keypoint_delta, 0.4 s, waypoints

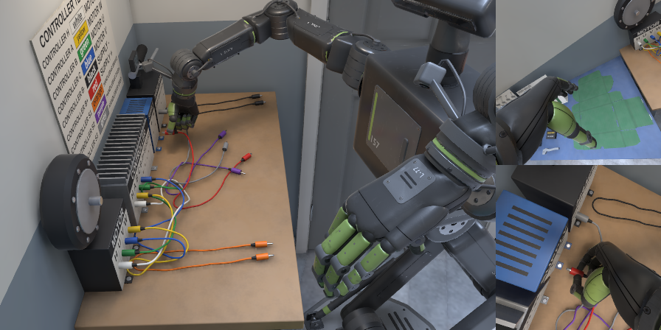R -232 730 1046, -28 81 -51, 4 54 84, 1, tips 18 35 106, 19 57 108, 6 45 63, -10 42 56, -22 41 51. L 128 402 332, 0 100 0, 96 0 26, 96, tips 15 12 123, 21 -106 124, 4 -106 125, -13 -107 122, -28 -104 102. Base. Camera 1634, -1 63 78, 100 2 0

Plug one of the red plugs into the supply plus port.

R490499500500503505499498497t502520487i504481487m500500500r500500500l501500500 L500500500500500500500500500t500500500m500500500 B500500500
